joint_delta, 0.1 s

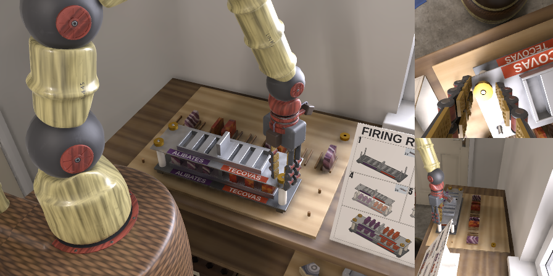R joints 33 14 45 98 -1 23 168, 426 -259 130, 0 -1 -100, 35 94 -1, 37. Torso joints 324. Base. Camera -388 -516 956, 67 38 -63, 44 -90 -8

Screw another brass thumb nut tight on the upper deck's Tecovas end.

R501500499500500501384500 B500500500
